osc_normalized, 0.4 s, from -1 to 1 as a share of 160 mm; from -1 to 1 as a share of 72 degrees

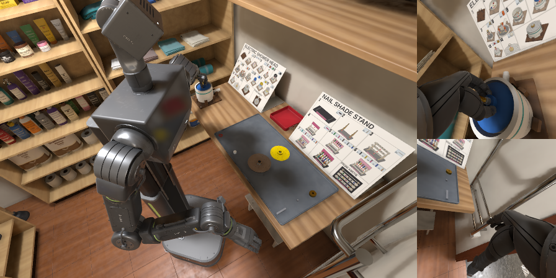R 380 -199 138, 0 0 -100, 100 0 0, 81, tips 13 -10 103, 18 89 104, 3 90 105, -11 90 102, -24 88 86. L -43 692 124, -1 0 -100, -21 -98 0, 21, tips 12 -22 104, 20 -54 105, 5 -56 105, -8 -35 49, -18 -34 45. Base. Camera 399 -407 925, -26 60 -75, 96 27 -11

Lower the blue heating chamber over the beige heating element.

[0.000, 0.000, 0.000, 0.000, 0.000, 0.000, -1.00, 0.000, 0.000, 0.000, 0.000, 0.000, 0.000, 0.000, 0.000, 0.000, 0.000, 0.000, 0.000, 0.000, 0.000, 0.000, 0.000, 0.005, -0.059, 0.000, 0.000, 0.000, 0.85, 0.000, 0.000, 0.000, 0.000, 0.000, 0.000, 0.000, 0.000, 0.000, 0.000, 0.000, 0.000, 0.000, 0.000, 0.000, 0.000, 0.000, 0.000]
